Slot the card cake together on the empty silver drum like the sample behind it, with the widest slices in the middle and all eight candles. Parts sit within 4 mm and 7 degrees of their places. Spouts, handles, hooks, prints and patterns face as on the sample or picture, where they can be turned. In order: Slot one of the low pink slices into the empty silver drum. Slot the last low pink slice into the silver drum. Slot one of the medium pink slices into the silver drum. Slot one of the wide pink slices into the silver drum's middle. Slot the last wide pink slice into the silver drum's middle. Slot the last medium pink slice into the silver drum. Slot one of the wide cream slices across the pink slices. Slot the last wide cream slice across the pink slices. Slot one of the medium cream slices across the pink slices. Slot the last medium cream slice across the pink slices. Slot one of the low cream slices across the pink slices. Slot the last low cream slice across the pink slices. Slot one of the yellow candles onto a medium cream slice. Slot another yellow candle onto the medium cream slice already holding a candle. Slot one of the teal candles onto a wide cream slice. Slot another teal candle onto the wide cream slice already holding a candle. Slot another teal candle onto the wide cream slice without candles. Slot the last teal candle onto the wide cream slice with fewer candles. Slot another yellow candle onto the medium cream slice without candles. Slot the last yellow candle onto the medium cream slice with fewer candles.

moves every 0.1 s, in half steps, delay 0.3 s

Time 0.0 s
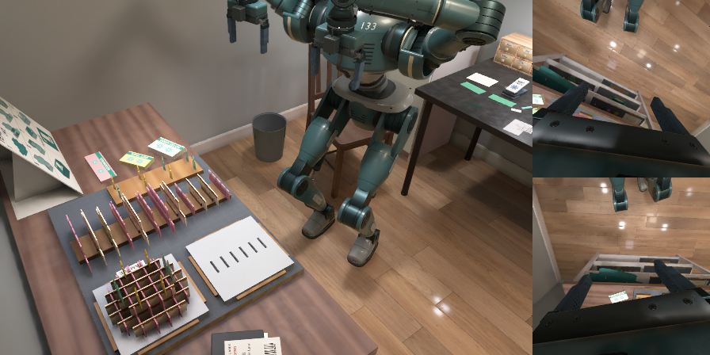C539 R487629555501600500576499435110e465586626 L542628500500600499576500435110e616584485

hold
R500496500 L500496500
R500484500e500484500 L500484500e500484500
R500468500e500468500 L500468500e500466500
R500456500e500458500 L500456500e500456500
R500448500e501454498 L500448500e499456502
R500450500e503454499 L500448500e499456502
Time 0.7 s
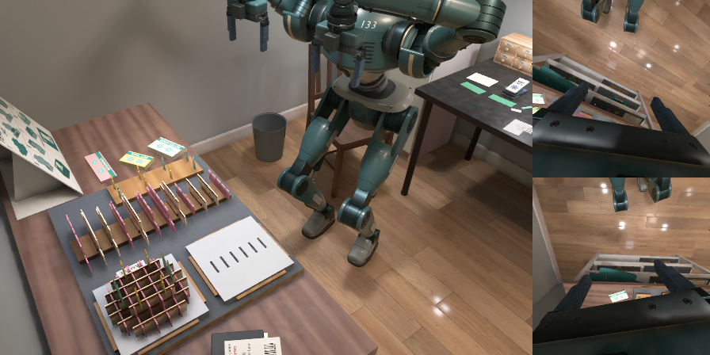C539 R487626555501600500576499435110e465585626 L542625500500600499576500435110e616583485

R500456500e500458500 L500456500e500458500
R500460500e500460500 L500460500e500458500
R500462500e500460500 L500462500e500460500
R500462500e500460500 L500462500e500462500
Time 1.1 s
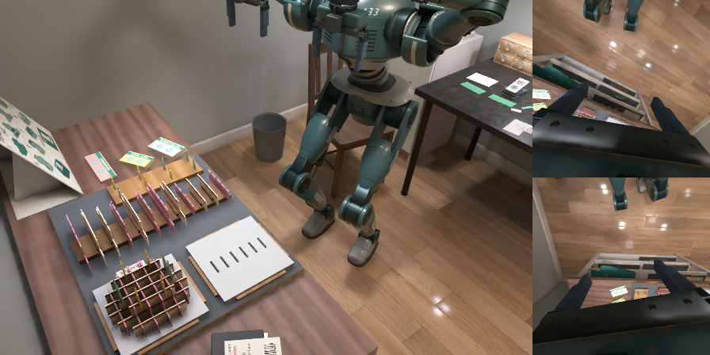C539 R487616555501600500576499435110e466575626 L542614500500600499576500435110e616574485

R500462500e500460500 L500462500e500462500
R500462500e500460500 L500462500e500460500
R500468500e497462501 L500470500e501462498
R500482500e497474501 L500484500e502474497
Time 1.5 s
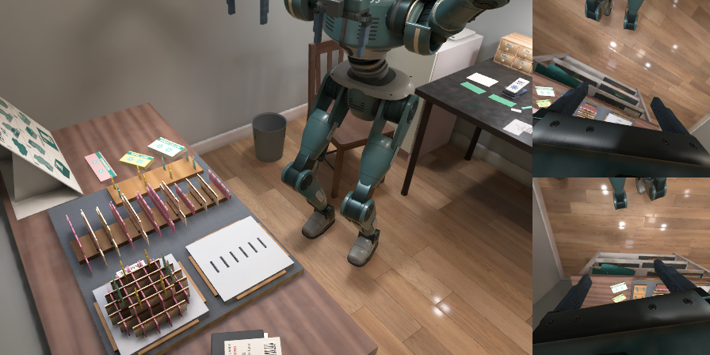C539 R487607555501600500576499435110e466567626 L542606500500600499576500435110e616565486

hold
hold
hold
hold
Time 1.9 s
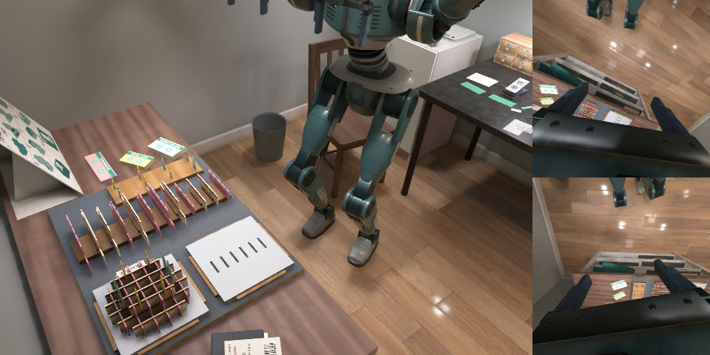C539 R487602555500600500576499435110e465559626 L542601500500600499576500435110e616557485

hold
B502501500
B507504499
B514509498
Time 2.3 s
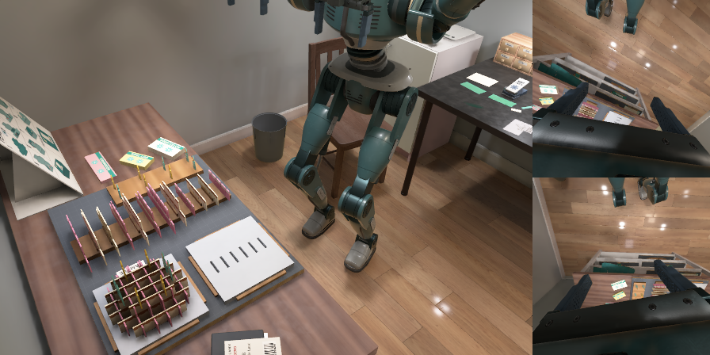C539 R487602555501600500576499435110e465559626 L542601500500600499576500435110e616557485

B521514497
B528518496
B534522495
B540525494
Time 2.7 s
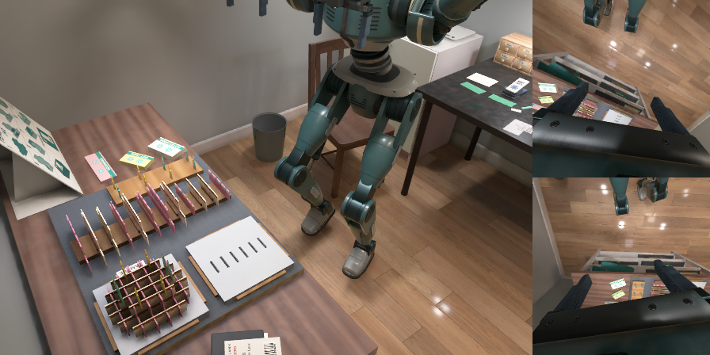C539 R486602551501600500576499435110e465559623 L541600496500600499576500435110e615557482

B544528493
B549531492
B552533492
B555534492
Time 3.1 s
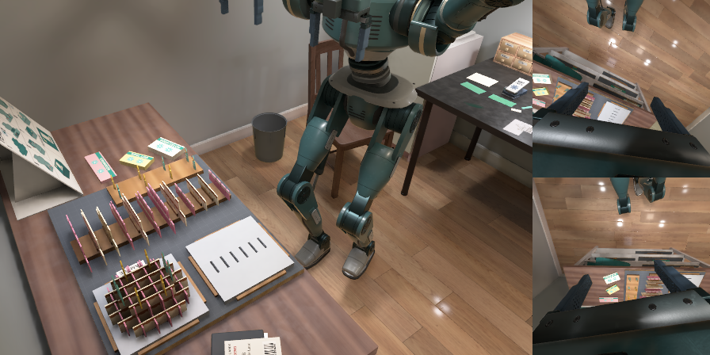C539 R483602534501600500575499434110e463559608 L537600478500600499575500434110e611557465

B557536492
B559537491
B560537491
B558537491
